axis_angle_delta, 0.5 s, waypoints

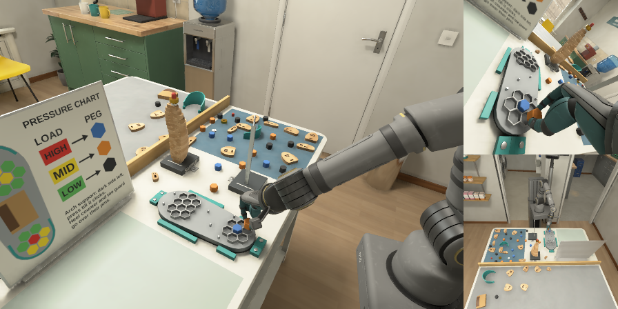R 466 7 63, 0 0 -100, 74 -68 0, 8, tips 13 25 104, 13 54 105, 6 38 53. Base. Camera 403 482 596, 20 -79 -58, -95 -29 7

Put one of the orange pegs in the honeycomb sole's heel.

position: 0.1 0.1 -0.9; rotation: 0.05 -0.01 1.00 0.5; gripper: 0.0; thumb: 0.1 1.0 -0.3; index: 0.2 -1.0 -0.3; middle: 0.0 0.0 0.1
base: 0.0 0.0 0.0
